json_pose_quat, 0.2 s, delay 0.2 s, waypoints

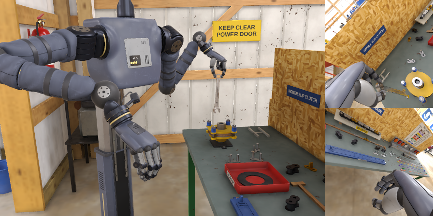R 492 -299 222, -1 0 -100, 96 27 -1, 17, tips 15 31 125, 21 63 126, 4 63 125, -12 63 122, -28 65 110. L 127 533 353, -1 0 -100, -85 -53 1, 9, tips 15 -31 124, 16 -65 125, 6 -45 63, -10 -43 56, -22 -41 51. Base. Camera 1009 -724 553, -70 67 -24, 69 72 -3
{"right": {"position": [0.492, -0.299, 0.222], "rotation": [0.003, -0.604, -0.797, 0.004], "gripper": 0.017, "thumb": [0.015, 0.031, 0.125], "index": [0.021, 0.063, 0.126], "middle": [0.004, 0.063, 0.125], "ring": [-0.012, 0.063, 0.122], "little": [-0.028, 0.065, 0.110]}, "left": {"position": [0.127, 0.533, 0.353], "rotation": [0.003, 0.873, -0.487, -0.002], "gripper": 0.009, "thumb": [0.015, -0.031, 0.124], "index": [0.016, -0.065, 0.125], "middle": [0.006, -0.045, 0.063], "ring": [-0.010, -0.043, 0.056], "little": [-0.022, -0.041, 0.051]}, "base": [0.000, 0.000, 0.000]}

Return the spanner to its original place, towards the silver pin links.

{"right": {"position": [0.493, -0.300, 0.222], "rotation": [0.002, -0.603, -0.798, 0.001], "gripper": 0.016, "thumb": [0.015, 0.031, 0.124], "middle": [0.004, 0.063, 0.126], "ring": [-0.012, 0.064, 0.121]}, "left": {"position": [0.226, 0.549, 0.353], "rotation": [0.002, 0.863, -0.504, 0.000], "gripper": 0.000, "thumb": [0.017, -0.046, 0.119], "index": [0.018, -0.049, 0.120], "ring": [-0.010, -0.042, 0.056], "little": [-0.021, -0.040, 0.052]}}
